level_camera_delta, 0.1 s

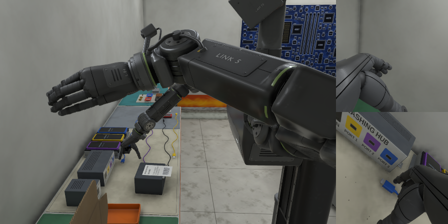R -192 659 1167, 5 100 -6, -100 6 5, 60, tips 13 -11 103, 13 88 104, 6 37 63, -8 34 56, -18 32 50. L -161 140 475, -67 57 47, 67 19 72, 81, tips 13 10 103, 18 -89 104, 3 -89 105, -11 -90 102, -24 -88 86. Base. Camera 681, 0 34 94, 100 1 0

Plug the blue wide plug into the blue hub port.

R506508499500500500501t500500500i500501500m500501500r500499500l500500500 L500500500500500500500 B500500500
